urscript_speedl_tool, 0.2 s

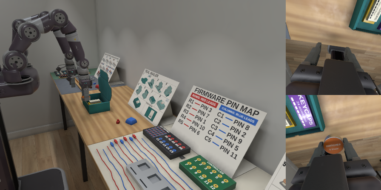R -361 456 1221, 0 100 0, 45 0 -89, 56. L -533 452 1492, 0 100 0, 46 0 -89, 70. Base. Camera 1396, 0 34 94, 100 -1 0

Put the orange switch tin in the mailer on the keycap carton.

speedl(in_tool([0.159, -0.158, 0.035, 0.01, 0.01, -0.04]), a=5) # right
rq_move(115) # right
speedl(in_tool([0.001, -0.002, 0.001, 0.00, 0.00, 0.00]), a=5) # left
rq_move(66) # left
set_base([0.000, 0.000, 0.00])
